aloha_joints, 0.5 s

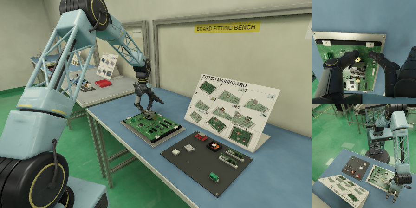R joints -6 41 -7 87 6 52 29, 809 17 55, 0 0 -100, 84 -54 0, 24, tips 0 -25 176, 30 125 157, 0 23 178, -30 123 158. Torso joints 447. Base. Camera -105 -378 527, 86 30 -41, 31 -95 -5
[-0.103, 0.715, -0.123, 1.519, 0.107, 0.913, 0.514, 0.16, 0.000, -0.025, 0.176, 0.030, 0.125, 0.157, 0.000, 0.023, 0.178, -0.030, 0.123, 0.158, 0.447, 0.000, 0.000, 0.000]

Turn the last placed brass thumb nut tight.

[-0.118, 0.654, -0.125, 1.634, 0.101, 0.859, 0.517, 0.13, 0.000, -0.022, 0.175, 0.030, 0.124, 0.157, 0.000, 0.023, 0.177, -0.030, 0.125, 0.156, 0.447, 0.000, 0.000, -0.001]
